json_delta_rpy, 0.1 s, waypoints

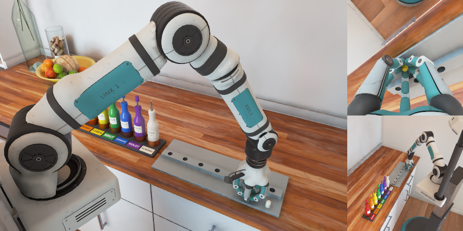R 558 -234 29, 0 0 -100, 95 33 0, 10, tips 0 -13 145, 12 -4 145, 7 10 145, -7 11 145, -12 -4 145. Base. Camera -40 -514 774, 56 60 -57, 73 -69 -1

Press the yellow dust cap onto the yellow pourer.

{"arm": {"position": {"x": -7.3, "y": 20.7, "z": 47.3}, "rotation": {"roll": -0.1, "pitch": -0.3, "yaw": 0.1}, "grip": 0.00, "thumb": {"thumb_x": 0.0, "thumb_y": 14.6, "thumb_z": -9.9}, "index": {"index_x": -19.3, "index_y": 7.0, "index_z": -13.3}, "middle": {"middle_x": -11.9, "middle_y": -17.1, "middle_z": -14.3}, "ring": {"ring_x": 11.9, "ring_y": -18.1, "ring_z": -15.0}, "little": {"little_x": 20.0, "little_y": 6.6, "little_z": -15.2}}, "base": {"forward": 0.1, "left": -0.4, "turn_left": 0.0}}
